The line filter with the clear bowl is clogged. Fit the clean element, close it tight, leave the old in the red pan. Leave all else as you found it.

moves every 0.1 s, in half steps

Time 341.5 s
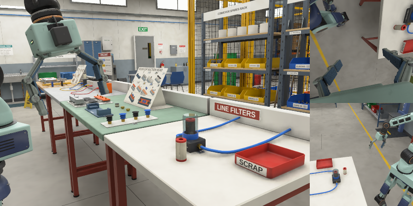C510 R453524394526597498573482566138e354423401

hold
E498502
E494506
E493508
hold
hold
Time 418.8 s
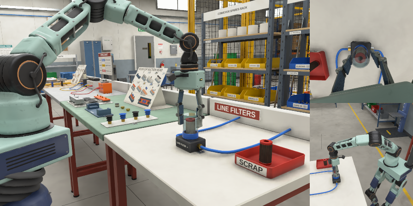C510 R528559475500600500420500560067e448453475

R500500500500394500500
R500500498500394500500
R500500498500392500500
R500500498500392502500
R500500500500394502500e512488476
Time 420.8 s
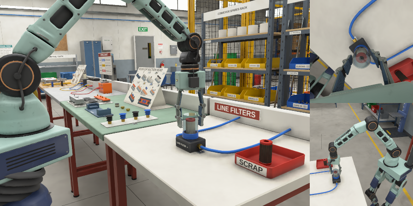C510 R528558475500600500597500526067e462440443

R500500500500468500500
R500500500500498500500
R500502500500526500500
R500502500500548500500
R500502500500574500500
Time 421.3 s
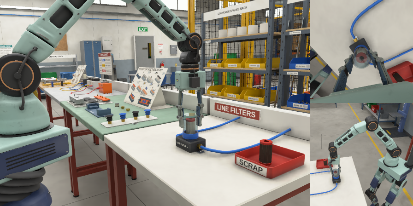C510 R528558475500600500598500521055e462440444

R500502500500594498500
R500502500500602498500
R500500500500606498500
R500500502500606498500
R500500502499606498500
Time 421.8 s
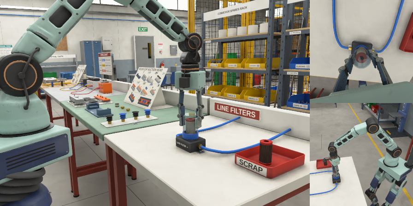C510 R528558475499600500580501440055e459441451

R500500502499606498500
R500500502499604498500
R500500502499602498500
R500500502498602500500
R500500502500604500500
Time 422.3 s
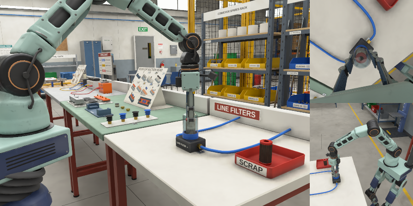C510 R528559475500600500483500401055e455443458

R500500502500606500500e483514537
R500498502500604500500
R499498504498606500500
R499498504498606500500
R499498504500606500500
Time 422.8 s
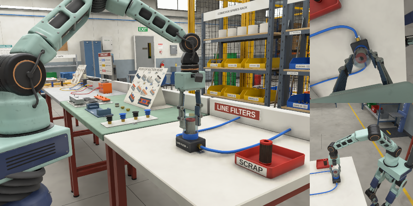C510 R529559475500600500412500453055e451447467

R499498504500604498500
R499498504500602498500
R499498504500592498500
R499498504500580498500
R499498506500570498500
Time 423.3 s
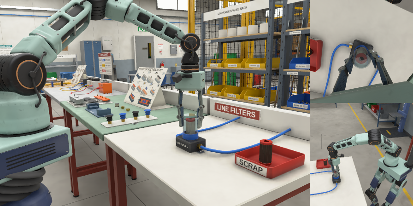C510 R529559475499600500413500549055e449452474

R499498506500558498500
R499496506500546498500
R499496506500538498500
R495496503500530500500e491510512
R493498502500524500500
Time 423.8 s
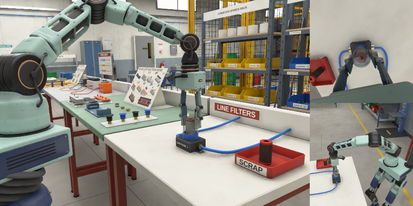C510 R529559475500600500438500578055e447455477

R493498502500514500500
R493498502501506502500
hold
hold
R498500500500500500500
hold
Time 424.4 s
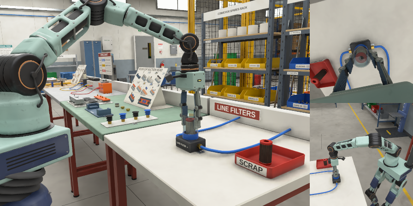C510 R529559475501600500444501583054e447455478

hold
hold
R500500500
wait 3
R500500500500500500523
hold
hold
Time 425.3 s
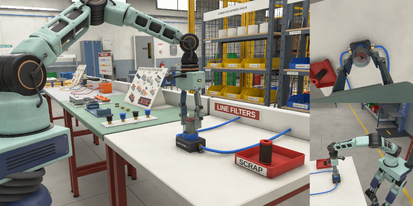C510 R529559475501600500444501583068e447455478

hold
hold
R498488500500502502500
R496470501
R493450502502500500500
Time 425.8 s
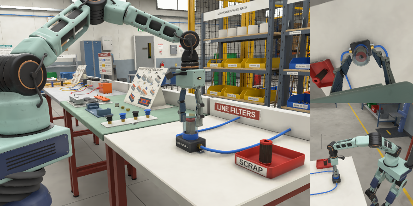C510 R529556475500600500445500584077e446454477

R492434500502500499513
R491434496504496491500
R491448494509490480520
R487456493512488476500
R485456492512488474510
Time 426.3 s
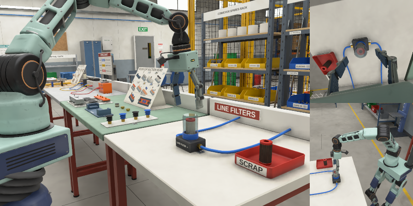C510 R526540474513599507440502580100e434441470

R487464493509488478500
R489472493507490481504
R495480497503494486500
R494486499502496492500
R497492497501498496500
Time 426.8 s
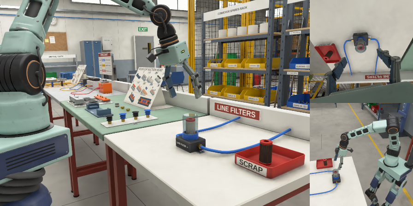C510 R523533473528595514435508575110e423431460

hold
hold
R502502500500500500500
hold
R500500500
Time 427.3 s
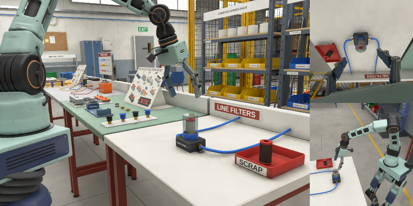C510 R524533473529595515434508575110e423430459

hold
hold
hold
hold
hold
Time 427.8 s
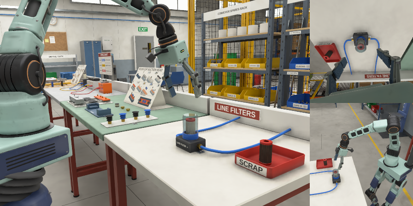C510 R523533473529595515434508575110e423430459

hold
hold
hold
hold
hold
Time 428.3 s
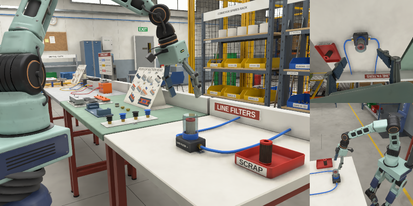C510 R523533473529595515434508575110e423430459

done
